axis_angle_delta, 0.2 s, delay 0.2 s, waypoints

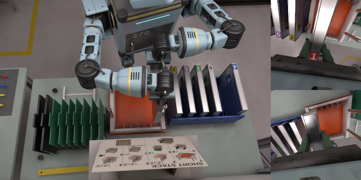R 460 -86 1135, 0 0 -100, -28 -96 0, 35. L 291 -37 1136, 0 0 -100, -28 -96 0, 35. Base. Camera 739 -311 2119, -35 13 -93, 32 95 1

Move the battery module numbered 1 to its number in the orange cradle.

right position: -0.2 -0.1 -6.2; rotation: -0.22 0.76 0.61 0.7; gripper: 2.5
left position: -0.2 0.1 -6.1; rotation: -0.27 -0.80 0.54 0.6; gripper: 0.0
base: 0.0 0.0 0.0
